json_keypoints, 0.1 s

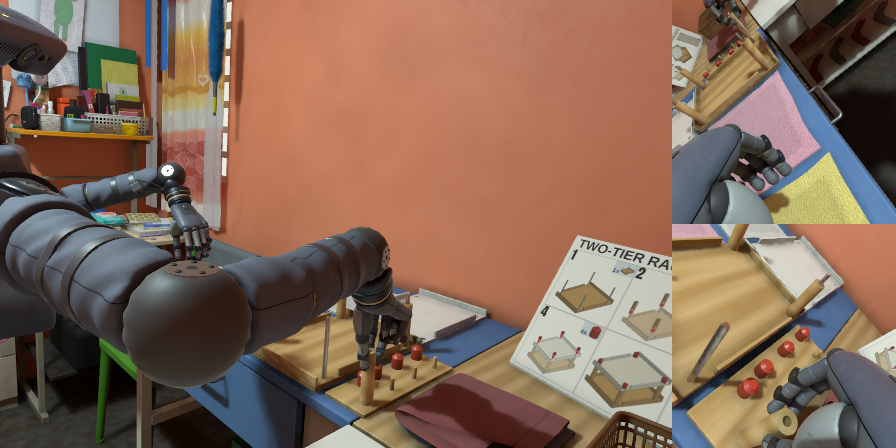R 503 -399 86, 0 0 -100, 94 35 0, 14, tips 16 31 124, 24 60 125, 7 58 126, -9 40 59, -21 40 53. L 489 245 103, 0 0 -100, -4 100 0, 50, tips 15 -15 124, 21 -79 125, 4 -79 125, -12 -80 122, -28 -82 109. Base. Camera -44 -883 432, 67 72 -18, 74 -67 7
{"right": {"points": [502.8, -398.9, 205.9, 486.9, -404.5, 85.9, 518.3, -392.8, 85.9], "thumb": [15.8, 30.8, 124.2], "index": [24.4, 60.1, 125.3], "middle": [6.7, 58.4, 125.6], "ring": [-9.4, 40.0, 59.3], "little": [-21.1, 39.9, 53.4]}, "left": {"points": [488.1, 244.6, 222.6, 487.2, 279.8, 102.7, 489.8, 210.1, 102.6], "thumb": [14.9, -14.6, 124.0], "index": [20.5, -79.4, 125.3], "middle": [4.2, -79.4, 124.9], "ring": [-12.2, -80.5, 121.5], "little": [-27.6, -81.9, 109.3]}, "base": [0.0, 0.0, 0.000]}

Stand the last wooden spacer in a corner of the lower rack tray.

{"right": {"points": [502.4, -398.1, 211.7, 492.6, -401.4, 91.7, 511.7, -394.3, 91.7], "thumb": [16.1, 40.8, 121.4], "index": [23.4, 56.1, 124.3], "middle": [5.5, 52.5, 122.9], "ring": [-9.4, 40.9, 57.3], "little": [-21.0, 40.7, 52.1]}, "left": {"points": [488.0, 244.7, 222.6, 487.2, 279.9, 102.7, 489.8, 210.0, 102.6], "thumb": [14.8, -14.8, 124.0], "index": [20.6, -79.2, 125.3], "middle": [4.2, -79.3, 124.9], "ring": [-12.3, -80.3, 121.5], "little": [-27.6, -82.3, 109.1]}}
